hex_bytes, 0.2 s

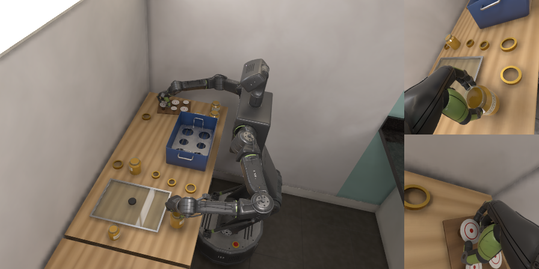R -150 1301 1687, 1 100 1, -73 0 68, 30, tips 15 16 108, 16 78 109, 6 44 65, -10 42 57, -22 41 52. L -4 1244 805, 1 100 0, 53 -1 -85, 45, tips 15 -17 124, 24 -76 125, 6 -77 125, -10 -41 58, -21 -40 52. Base. Camera 1348, 6 68 73, 100 -9 0

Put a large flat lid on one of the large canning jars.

8007FF7FC800800800D948008008008008008008008008008008008008008008008057F8883800800800AF48008008008008008008008008008017F67ED7FB7F47F5800800800
